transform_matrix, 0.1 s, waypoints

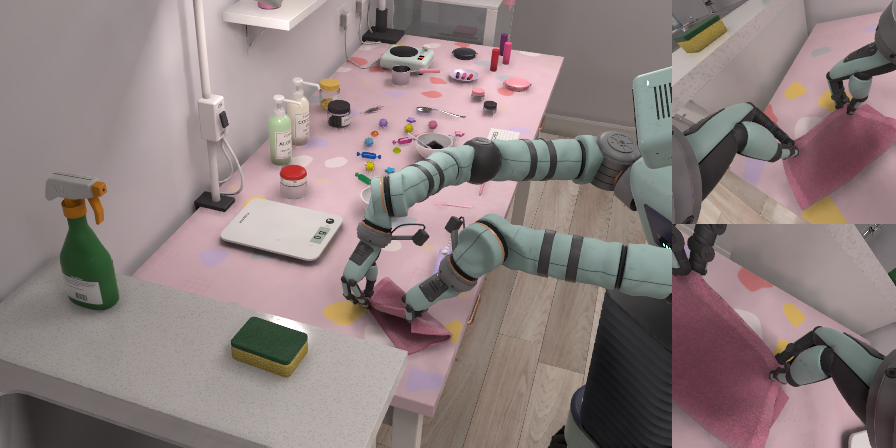R 807 -147 19, -15 2 -99, 96 25 -14, 0, tips 13 32 105, 21 41 105, 3 40 106. L 768 -27 69, -13 -38 -92, -98 -9 17, 0, tips 13 -32 106, 14 -43 106, 5 -38 53. Camera 1295 818 917, -34 -76 -56, -92 40 1
right matrix: -0.249 0.958 -0.145 0.807 0.967 0.254 0.018 -0.147 0.054 -0.136 -0.989 0.019; gripper: 0.000; thumb: 0.013 0.032 0.105; index: 0.021 0.041 0.105; middle: 0.003 0.040 0.106
left matrix: 0.143 -0.982 -0.126 0.768 -0.920 -0.086 -0.382 -0.027 0.364 0.170 -0.916 0.069; gripper: 0.000; thumb: 0.013 -0.032 0.106; index: 0.014 -0.043 0.106; middle: 0.005 -0.038 0.053

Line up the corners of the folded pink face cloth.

right matrix: -0.250 0.957 -0.145 0.794 0.967 0.255 0.017 -0.152 0.054 -0.136 -0.989 0.039; thumb: 0.014 0.050 0.099; index: 0.017 0.032 0.101; middle: 0.004 0.033 0.103
left matrix: 0.144 -0.982 -0.126 0.766 -0.920 -0.086 -0.381 -0.027 0.364 0.171 -0.916 0.069; thumb: 0.015 -0.050 0.099; index: 0.017 -0.027 0.099
